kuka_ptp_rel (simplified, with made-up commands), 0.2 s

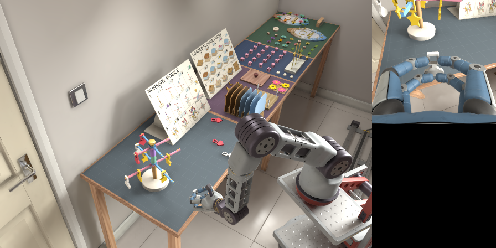R joints 5 51 130 72 -61 89, 703 -243 852, 19 -85 -50, -97 -24 4, 15, tips 18 -16 131, 18 15 131, -18 10 129, -18 -9 129. Torso joints 441. Base. Camera 1164 559 2047, -34 -68 -64, -89 45 0

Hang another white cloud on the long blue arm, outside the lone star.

PTP_REL {A1 -0.83, A2 2.30, A3 -6.29, A4 2.60, A5 -6.94, A6 -2.70}
GRIP(0.2)
